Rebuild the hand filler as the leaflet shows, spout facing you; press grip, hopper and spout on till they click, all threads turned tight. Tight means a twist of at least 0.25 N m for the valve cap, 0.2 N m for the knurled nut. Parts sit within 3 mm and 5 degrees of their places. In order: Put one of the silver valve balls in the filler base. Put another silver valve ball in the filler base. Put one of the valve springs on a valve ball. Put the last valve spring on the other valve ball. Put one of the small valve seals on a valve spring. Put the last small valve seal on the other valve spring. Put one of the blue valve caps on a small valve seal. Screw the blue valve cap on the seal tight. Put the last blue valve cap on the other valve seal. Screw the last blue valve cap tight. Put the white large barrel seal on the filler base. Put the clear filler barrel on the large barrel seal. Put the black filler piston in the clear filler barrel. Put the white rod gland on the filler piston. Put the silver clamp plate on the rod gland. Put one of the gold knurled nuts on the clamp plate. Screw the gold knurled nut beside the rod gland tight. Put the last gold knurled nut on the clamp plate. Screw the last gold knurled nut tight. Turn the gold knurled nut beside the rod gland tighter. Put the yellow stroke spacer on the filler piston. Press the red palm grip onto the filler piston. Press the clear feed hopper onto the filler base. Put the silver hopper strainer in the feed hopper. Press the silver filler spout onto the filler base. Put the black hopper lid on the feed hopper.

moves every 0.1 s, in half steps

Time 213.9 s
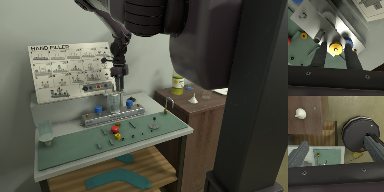C523 R607548500500600499554500416110e660465449 L469596495500600500536500593034e453486432

L499476497500498500506
L499454494500492500500
L501454488502464501500
L499466480500434500500
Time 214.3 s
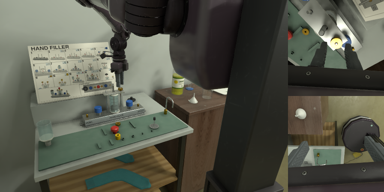C523 R607548500500600499554500416110e660465449 L469589494500600500524500597034e451483429

L497476479500422500500
L496482481500420500500
L499486480500420500500
L499488480500420500500
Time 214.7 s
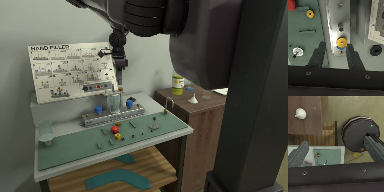C523 R607548500500600499554500416110e660465449 L468584490500600500465500594040e446484425

L500490478500420500500
L500492478501420498500
L500496478501420498500
L498502477500420500500
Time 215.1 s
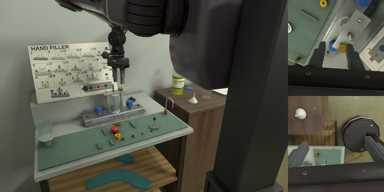C523 R607548500500600499554500416110e660465449 L468583486500600500417500556040e442487421

L499508480500420500500
L499514480500420500500
L499522480500420500500e495522497
L499530480500420500500e495522497
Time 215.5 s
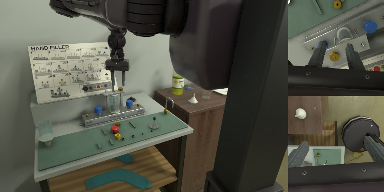C523 R607548500500600499554500416110e660465449 L468586482500600500400500498040e439492418

L499534480500420500500e495526497
L499536480500420500500
L499536480500420500500
L499534480501420498500
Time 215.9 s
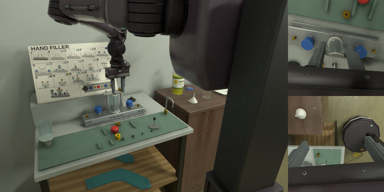C523 R607548500500600499554500416110e660465449 L468594478500600500420500440040e437498416

L500536478502420501500
L500536478502418501500
L499534480500418500500
L499534480500420500500e499522497
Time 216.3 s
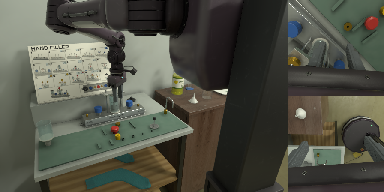C523 R607548500500600499554500416110e660465449 L468603474500600500470500405040e436505413

L499536480500420500500
L499536480501420498500
L499534480501420498500
L500534478500420500500
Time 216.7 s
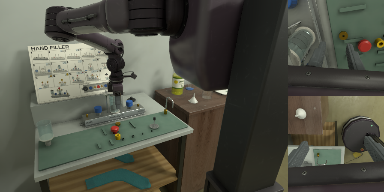C523 R607548500500600499554500416110e660465449 L468611470500600500530500405040e435511411

L500536481500420500500
L499538480500422500500e502524494
L499538483500426500500e503522495
L499538483500436500500e503524495
